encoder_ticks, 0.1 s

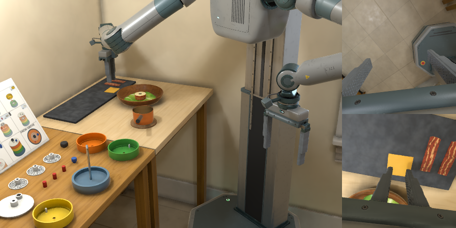R joints 52 23 107 85 -56 -87 -55, 257 -751 77, 0 0 -100, -85 -52 0, 29. L joints 1 84 -45 141 50 -69 62, 266 405 153, 0 0 -100, 0 -100 0, 128. Torso joints 902. Base. Camera 1279 1197 877, -53 -74 -42, -80 59 -3
2642,2308,3269,3012,1414,1061,1417,29,2059,3004,1535,3656,2612,1259,2748,128,902,0,0,2048

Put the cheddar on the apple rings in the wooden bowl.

2614,2308,3296,2967,1434,1098,1448,29,2059,3004,1535,3656,2612,1259,2749,128,902,0,0,2048
